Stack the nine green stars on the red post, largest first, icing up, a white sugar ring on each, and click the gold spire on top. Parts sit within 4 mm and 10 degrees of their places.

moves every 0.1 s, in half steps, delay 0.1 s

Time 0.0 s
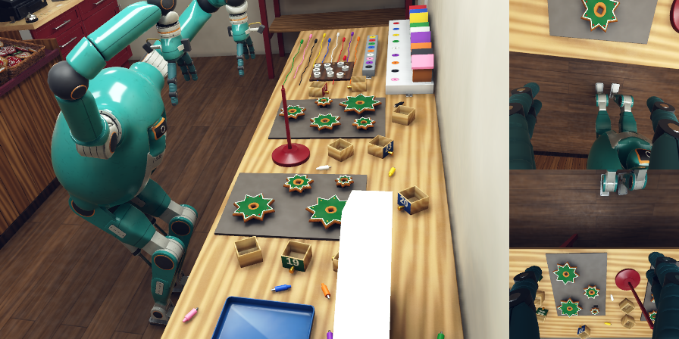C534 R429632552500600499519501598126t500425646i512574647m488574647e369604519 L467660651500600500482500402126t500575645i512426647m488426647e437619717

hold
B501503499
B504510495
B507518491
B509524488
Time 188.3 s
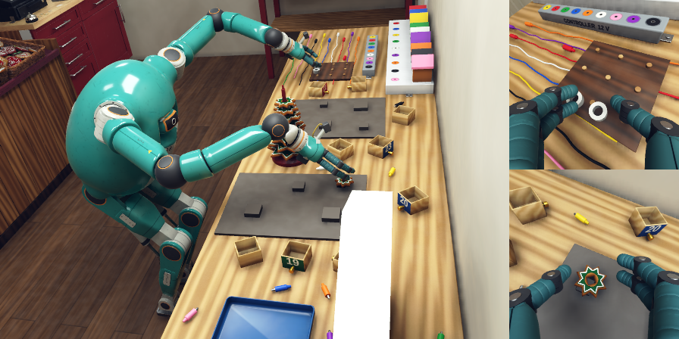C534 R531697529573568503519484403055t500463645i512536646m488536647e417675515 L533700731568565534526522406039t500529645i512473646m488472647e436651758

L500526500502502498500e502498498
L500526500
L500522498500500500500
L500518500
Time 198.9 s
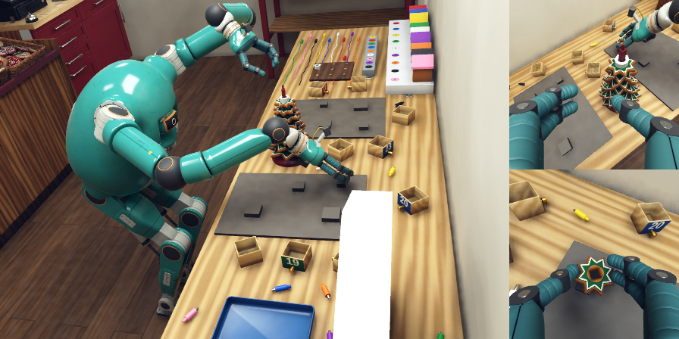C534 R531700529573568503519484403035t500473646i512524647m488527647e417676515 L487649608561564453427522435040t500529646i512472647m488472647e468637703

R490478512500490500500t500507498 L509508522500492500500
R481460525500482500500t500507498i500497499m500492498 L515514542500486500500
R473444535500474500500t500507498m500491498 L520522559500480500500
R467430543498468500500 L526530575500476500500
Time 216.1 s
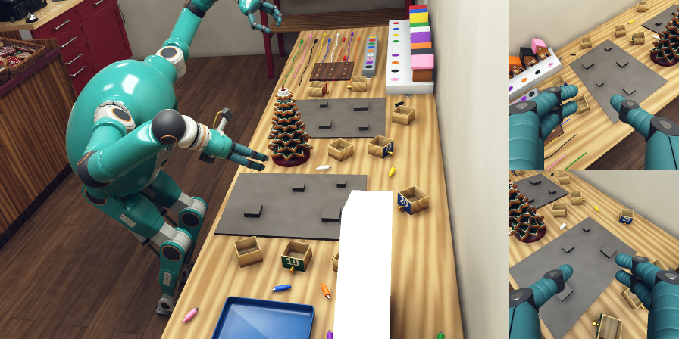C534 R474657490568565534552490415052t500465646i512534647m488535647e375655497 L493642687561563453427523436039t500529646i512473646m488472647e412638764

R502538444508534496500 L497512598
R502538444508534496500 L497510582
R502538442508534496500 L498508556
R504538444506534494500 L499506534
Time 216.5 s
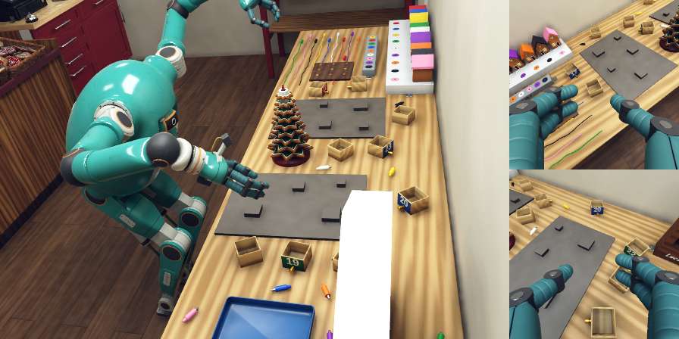C534 R474666476576562518527495404052t500465646i512534647m488535647e366652497 L493644709562563452427523435039t500529646i512473646m488472647e395638767

R504536450506532494500 L501502518
R503528458506526496500
R501520468504518498500
R501514480502512498500
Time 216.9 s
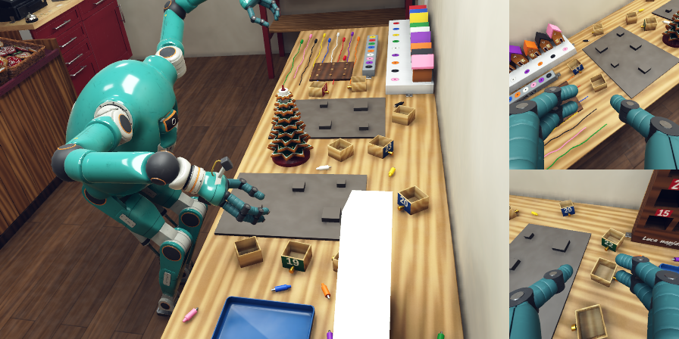C534 R475673465581558503504499400052t500465646i512534647m488535647e362648498 L492645714562563453427523435039t500529646i512473646m488472647e393639767

hold
hold
R500500500
hold
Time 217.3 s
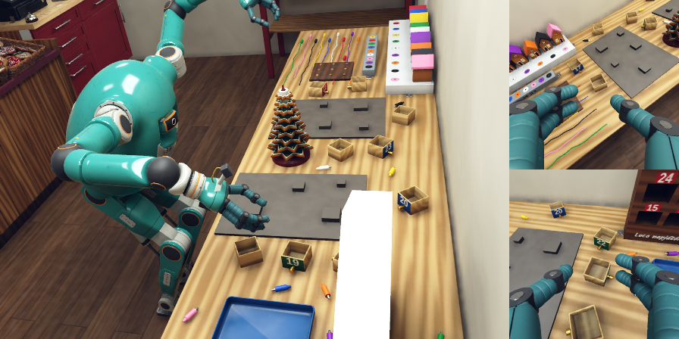C534 R475675462582557499499500400052t500465646i512534647m488535647e362648498 L492645714562563453427523435039t500529646i512473646m488472647e393639767

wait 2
B500499500
B500496500
B501493500
B502489500
B502485500
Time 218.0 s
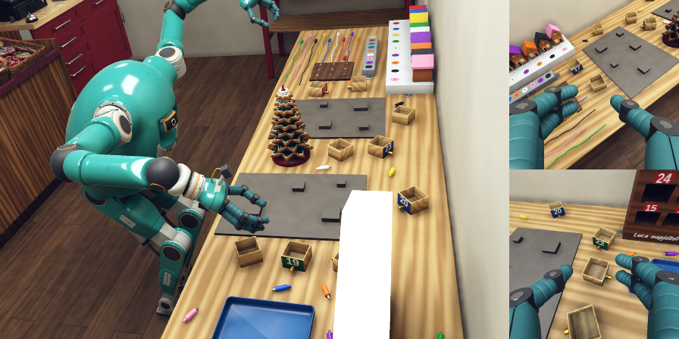C534 R475675461582557499499500400052t500465646i512534647m488535647e361648496 L492645712562563453427523435039t500529646i512473646m488472647e393639765

B503482499
B503479499
B503475499
B504472500
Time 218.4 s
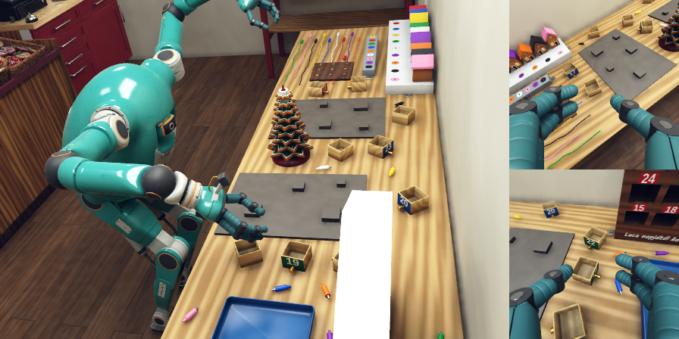C534 R474675453582557499499500400052t500465646i512534647m488535647e361648489 L492645704561563453427523436039t500529646i512473646m488472647e393639757

B505470500
B505468499
B505467499
B505465499
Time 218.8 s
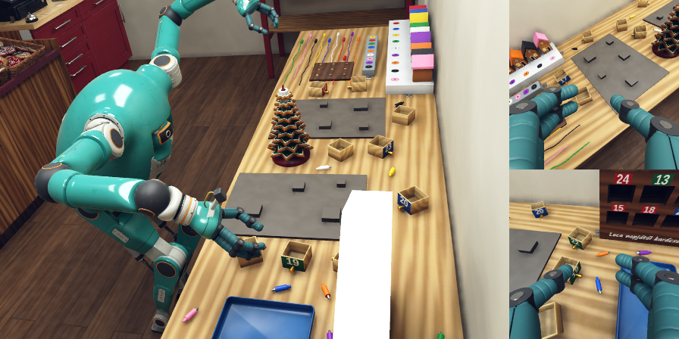C534 R473675439582557499499500400052t500465646i512534647m488535647e359648475 L491645691561563453427523436039t500529646i512473646m488472647e392639744

B505464499
B505463499
B505462500
B506462500
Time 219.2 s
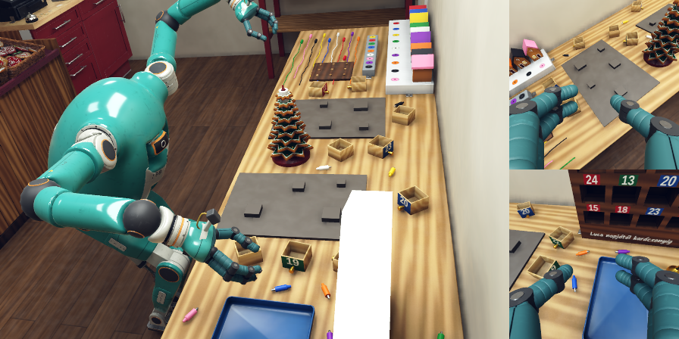C534 R470675423582557499498500400052t500465646i512534647m488535647e357648459 L489645674561563452427523436039t500529646i512473646m488472647e390639728

B506463499
B505463499
B505464499
B505465499
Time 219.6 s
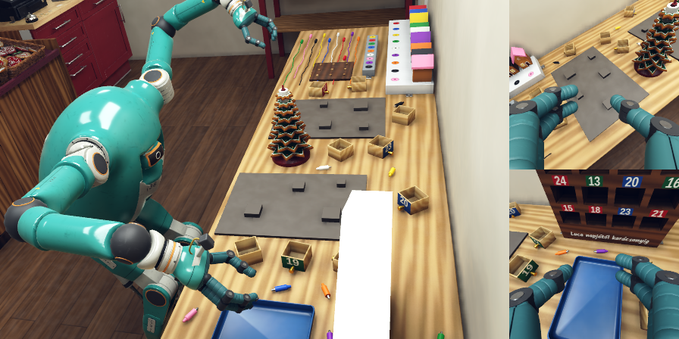C534 R469675406582557499498500400052t500465646i512534647m488535647e355648442 L488645657561563452427523436039t500529646i512473646m488472647e389639711

B505467499
B505469500
B504472500
B503475499
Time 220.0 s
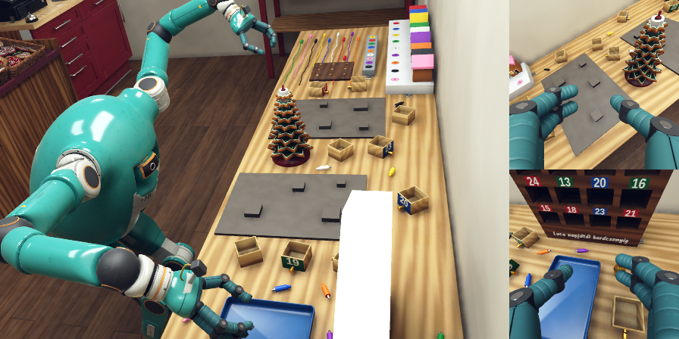C534 R467675391582557498498500400052t500465646i512534647m488535647e353648427 L486645642561563452426523436039t500529646i512473646m488472647e388639696

B503478499
B503481500
B503484500
B502487500
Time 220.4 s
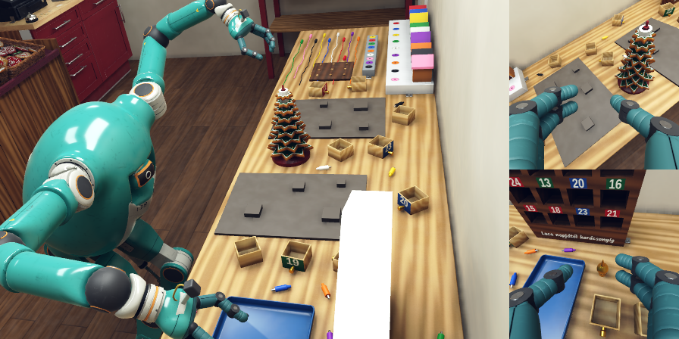C534 R465675380582557498498500400052t500465646i512534647m488535647e352648417 L485645632561563452426523436039t500529646i512473646m488472647e387639686

B501491500
B501495500
hold
hold
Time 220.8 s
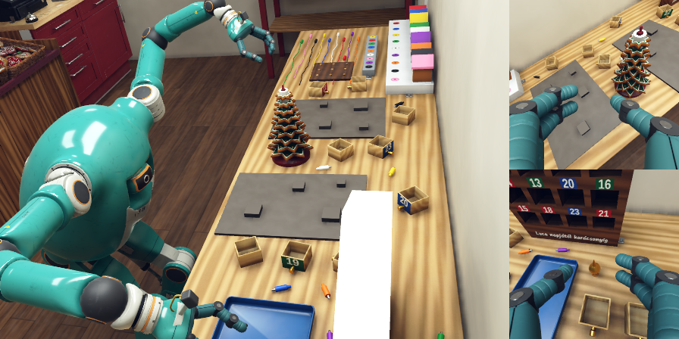C534 R465675376582557498498500400052t500465646i512534647m488535647e352648413 L485645627561563452426523436039t500529646i512473646m488472647e386639682

hold
hold
hold
hold
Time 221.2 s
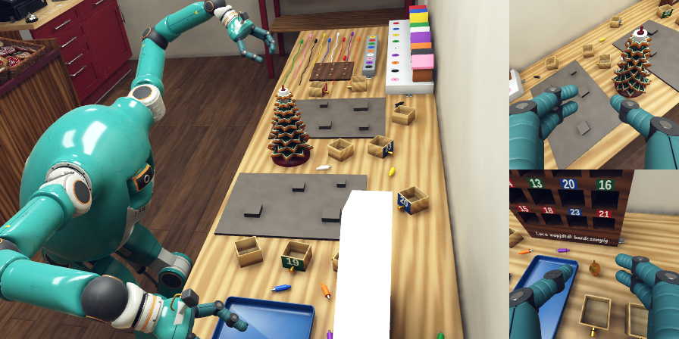C534 R465675376582557498498500400052t500465646i512534647m488535647e352648413 L485645627561563452426523436039t500529646i512473646m488472647e386639682

R504506502500502500500t500501500i500499500m500498500
R508514502500504500500
R514528502500506500500
R520538503500510500500
